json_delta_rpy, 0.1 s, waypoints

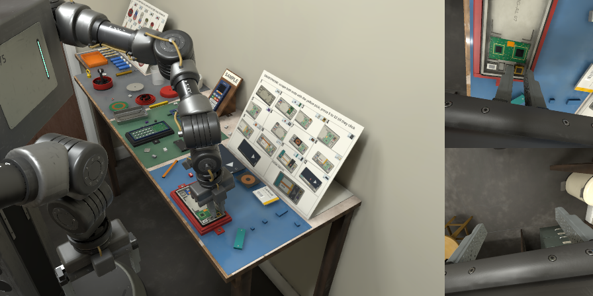R 400 -330 178, 0 0 -100, 73 69 0, 110. L 564 10 42, 12 10 -99, 76 64 16, 18. Base. Camera 666 -714 797, -10 80 -60, 99 12 0

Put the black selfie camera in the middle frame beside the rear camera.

{"right": {"position": {"x": 0.0, "y": 0.4, "z": 0.5}, "rotation": {"roll": 0.1, "pitch": 0.1, "yaw": 0.5}}, "left": {"position": {"x": 2.8, "y": -5.2, "z": 10.0}, "rotation": {"roll": -4.1, "pitch": 4.5, "yaw": -0.2}}, "base": {"forward": -0.2, "left": 0.0, "turn_left": 0.0}}
